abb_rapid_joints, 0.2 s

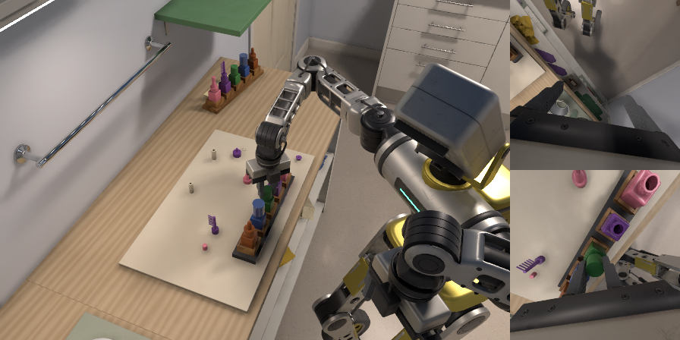R joints 79 86 -84 133 -94 87 134, 300 -323 919, -1 0 -100, -100 -5 1, 28. L joints -13 136 44 107 -40 96 -137, 329 234 1204, 0 0 -100, 0 100 0, 110. Torso joints 398. Base. Camera 640 445 1837, -26 -66 -70, -94 35 1
T_ROB_R: MoveAbsJ [79.0,86.2,-84.2,132.9,-94.0,87.0,133.8], vmax, fine, tool0;
T_ROB_R: g_MoveTo 28.0;
T_ROB_L: MoveAbsJ [-12.5,136.0,44.3,106.5,-39.8,96.1,-136.9], vmax, fine, tool0;
T_ROB_L: g_MoveTo 110.0;
Set_torso [397.7];
Set_base [0.0,0.0,0.0];

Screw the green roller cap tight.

T_ROB_R: MoveAbsJ [77.9,86.2,-83.1,132.8,-93.9,87.0,156.2], vmax, fine, tool0;
T_ROB_R: g_MoveTo 21.9;
Set_base [0.1,0.0,0.0];
